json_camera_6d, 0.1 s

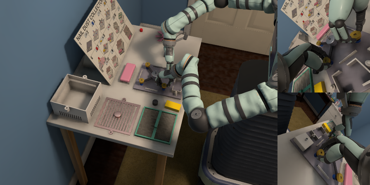R 150 -120 1525, 0 62 79, -12 78 -61, 17, tips 12 24 104, 20 54 105, 6 54 105. L 119 -37 1460, 0 63 78, 97 18 -15, 17, tips 13 -23 104, 20 -53 105, 5 -54 104. Base. Camera 1166, 1 -62 -78
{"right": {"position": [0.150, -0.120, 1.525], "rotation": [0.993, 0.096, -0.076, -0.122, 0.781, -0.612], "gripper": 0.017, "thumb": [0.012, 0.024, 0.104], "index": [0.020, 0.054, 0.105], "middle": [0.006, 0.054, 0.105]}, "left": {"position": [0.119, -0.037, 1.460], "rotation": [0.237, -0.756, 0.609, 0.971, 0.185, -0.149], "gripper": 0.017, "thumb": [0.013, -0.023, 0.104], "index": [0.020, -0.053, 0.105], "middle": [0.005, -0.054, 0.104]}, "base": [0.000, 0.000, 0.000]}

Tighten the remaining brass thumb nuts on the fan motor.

{"right": {"position": [0.151, -0.120, 1.525], "rotation": [0.848, 0.419, -0.324, -0.530, 0.668, -0.523], "gripper": 0.002, "thumb": [0.014, 0.036, 0.101], "index": [0.019, 0.045, 0.103], "middle": [0.005, 0.048, 0.103]}, "left": {"position": [0.120, -0.036, 1.460], "rotation": [0.626, -0.605, 0.492, 0.780, 0.493, -0.385], "gripper": 0.002, "thumb": [0.013, -0.037, 0.100], "index": [0.019, -0.045, 0.102], "middle": [0.005, -0.048, 0.103]}, "base": [0.000, 0.000, 0.000]}
